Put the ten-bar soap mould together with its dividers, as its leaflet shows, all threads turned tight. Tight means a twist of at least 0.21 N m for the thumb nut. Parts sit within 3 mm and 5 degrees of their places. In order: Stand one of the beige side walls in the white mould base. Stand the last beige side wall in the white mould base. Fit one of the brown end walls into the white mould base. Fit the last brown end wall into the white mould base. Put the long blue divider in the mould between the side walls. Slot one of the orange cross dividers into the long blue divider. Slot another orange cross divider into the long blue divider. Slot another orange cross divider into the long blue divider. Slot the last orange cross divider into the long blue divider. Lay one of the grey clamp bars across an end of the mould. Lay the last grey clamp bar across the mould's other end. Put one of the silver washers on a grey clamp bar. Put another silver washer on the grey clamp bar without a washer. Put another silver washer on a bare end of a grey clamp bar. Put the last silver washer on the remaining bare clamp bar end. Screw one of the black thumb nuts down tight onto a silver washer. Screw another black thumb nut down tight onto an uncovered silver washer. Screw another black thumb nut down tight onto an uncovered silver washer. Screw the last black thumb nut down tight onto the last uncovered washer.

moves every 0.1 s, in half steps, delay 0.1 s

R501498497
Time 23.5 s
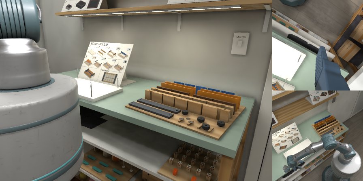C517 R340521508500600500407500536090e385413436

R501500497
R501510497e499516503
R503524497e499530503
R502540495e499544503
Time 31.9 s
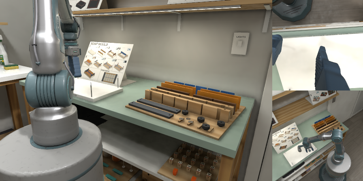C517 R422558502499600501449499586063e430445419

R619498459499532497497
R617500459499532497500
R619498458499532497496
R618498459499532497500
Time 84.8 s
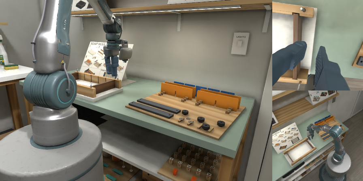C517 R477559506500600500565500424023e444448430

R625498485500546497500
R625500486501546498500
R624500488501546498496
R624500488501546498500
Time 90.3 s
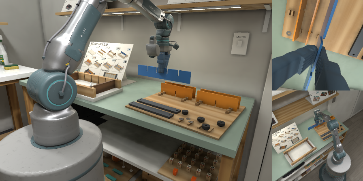C517 R529553507501600500436501423003e466458440

R374486529500498503500
R374488529
R373492529
R372494529501498502500
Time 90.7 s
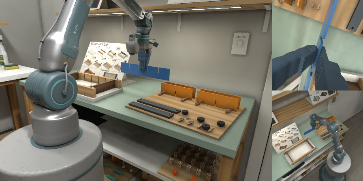C517 R504551513500600500437500422003e454453438

R372496529
R373496530
R376498530500498503500
R376498530
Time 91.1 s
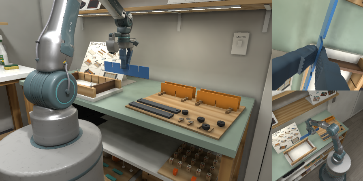C517 R478550519501600500438501422003e444451437

R374498531
R373498529501498502500
R373498529
R374496530
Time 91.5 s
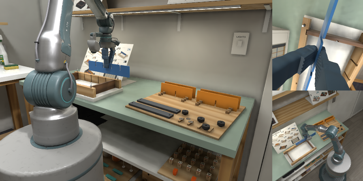C517 R452551525500600500439500421003e436451438

R375496531500498503500
R379500530
R397518526
R422534519501498502500
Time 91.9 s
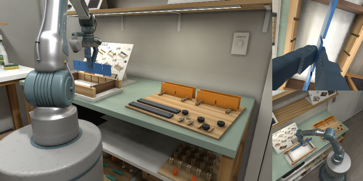C517 R430551531500600500440500420003e430452442

R457540510
R487532502
R502518499
hold
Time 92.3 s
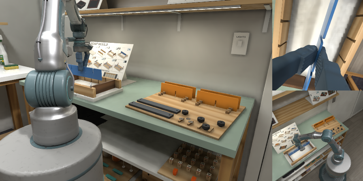C517 R419558533500600500440500420003e427455447

hold
hold
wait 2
R505498496
hold
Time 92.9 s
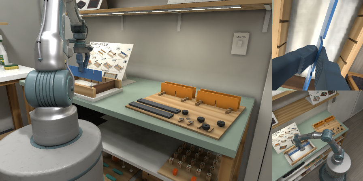C517 R420559533500600500440500420003e427455447

hold
hold
R502498499500498500500
R503500498501496502500
hold
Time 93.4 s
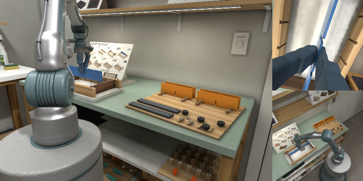C517 R420560533500600500441500419003e427455447

R502500496
R500502497
R500510497
R500520497
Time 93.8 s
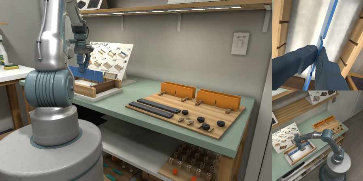C517 R420560533499600501442500419003e427455447

R500532497
R500542497
R502546499
R500538497500500500500
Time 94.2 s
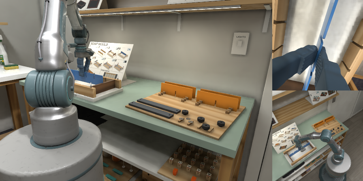C517 R420567533499600500442500419003e427456450

R500524497
R500508497
hold
hold
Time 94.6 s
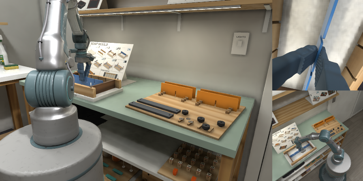C517 R420573533499600500442500419003e427458453

R500498497500500500512
hold
hold
hold
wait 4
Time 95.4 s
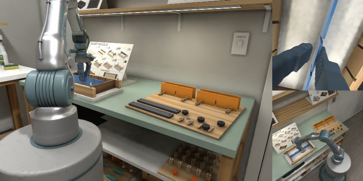C517 R420573533499600500442500419018e427458453

R502490496
R499478491
R496460491
R497446492
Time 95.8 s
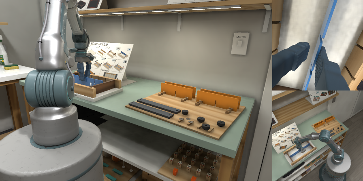C517 R420571533499600500442500419018e427456450

R516442496
R546446492
R581460486
R609480481500502500500
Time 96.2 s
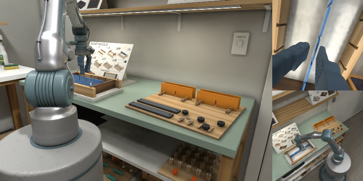C517 R425560531499600500442500419018e430454445

R624494477500504500500
R628498476
R629498477499502498497
R630500478499502498500
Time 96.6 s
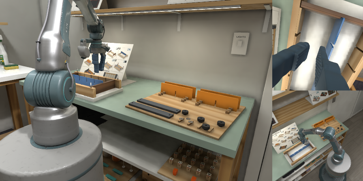C517 R450559527498600500440499420018e439453443

R630500477500504497500
R630498477
R630498476500502497500
R630498478500502497500
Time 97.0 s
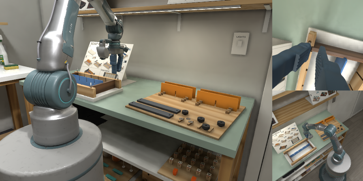C517 R476559523498600501439499421015e448454442

R630500478500504497500
R630498477
R629500476499502498500
R629498478499502498500
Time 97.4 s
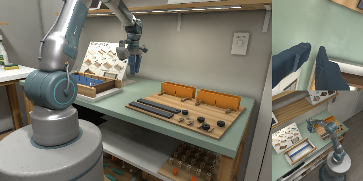C517 R503559519499600501437500422015e459458444

R629500478500504497497
R627500479
R627500478500502497500
R628500479500502497500
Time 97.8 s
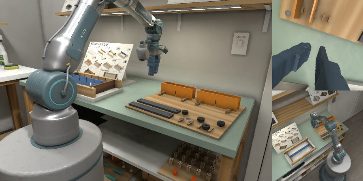C517 R526559515499600501436500423013e469463446

R621504480500504497500
R605512482
R573522487
R534528494
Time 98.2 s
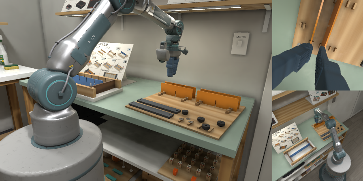C517 R553561511499600501435500424012e486474449

R507522499
R496510498
hold
hold
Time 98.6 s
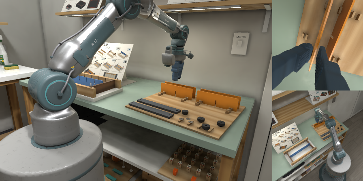C517 R555565510499600500435500424012e487476449

hold
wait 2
R494496500
R493496501
hold
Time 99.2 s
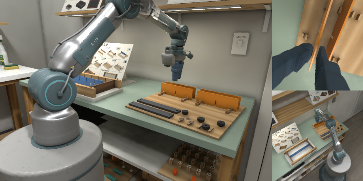C517 R555565510500600501435500424012e487475449

hold
hold
R497514500
R496530498
R496542498
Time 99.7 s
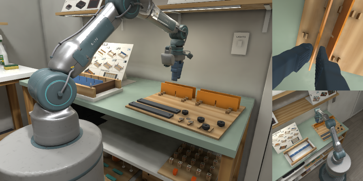C517 R555566511500600501435500424012e486475449

R499538498
R499532498
R496522498500500500488
R496510498
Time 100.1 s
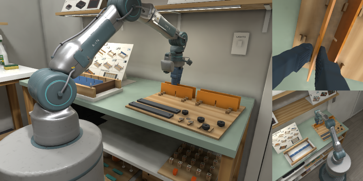C517 R555575511500600500435500424012e488478451

hold
hold
R497492497
R497476497
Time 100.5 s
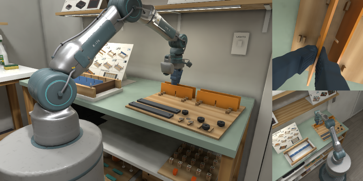C517 R555576511500600501435500424003e488478451

R497454497
R496428498
R492416499
R470424499500490500500
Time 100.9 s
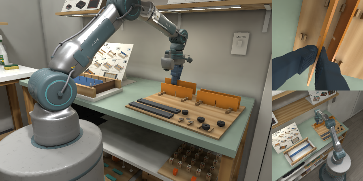C517 R555566511500600501435500424003e486475449

R442444500500478500500
R408464501500464500500
R387476502500456500500
R375482502500452500500
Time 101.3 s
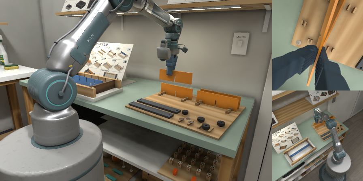C517 R542557511500600501449501414003e475465445

R373482500498450501500
R372482500498450501500
R372484502499450503500
R373484500500450502500
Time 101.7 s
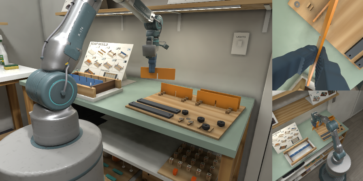C517 R516554511501600500482500402003e460456439

R373484501500450502500
R372484502500450502500
R372488503500450502500
R372492503500450502500
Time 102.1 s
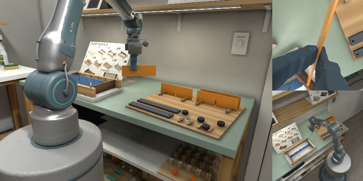C517 R494551512500600500513500401003e450451435

R374496502500450502500
R374496501499450502500
R374496501499450502500
R372496502501450503500
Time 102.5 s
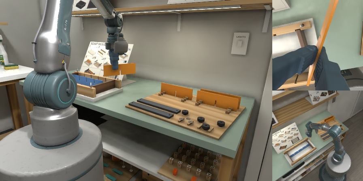C517 R465551512500600500551500414003e438448429

R376500503501452503500
R388506503502456501500
R407514503501464501500
R443522500500478503500
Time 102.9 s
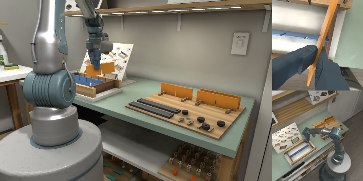C517 R441552513501600500576499435003e432447427

R479526499
R499518498
R502506499
hold
